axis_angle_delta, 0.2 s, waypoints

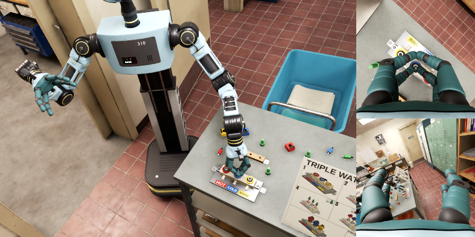R 474 -214 1408, 65 75 -7, 69 -63 -35, 112, tips 19 -66 131, 19 66 131, -19 66 131, -19 -66 131. L 561 409 981, 42 7 -90, 17 -99 0, 0, tips 19 8 129, 19 -5 128, -19 -9 130, -19 10 130. Base. Camera 1210 337 2080, -65 -13 -75, -3 99 -15

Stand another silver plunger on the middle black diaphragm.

right position: 0.0 0.0 0.0
left position: 0.0 0.0 -0.5; thumb: 0.0 0.2 0.1; index: 0.0 -0.2 0.1; middle: 0.0 0.2 0.0; ring: 0.0 -0.2 0.0
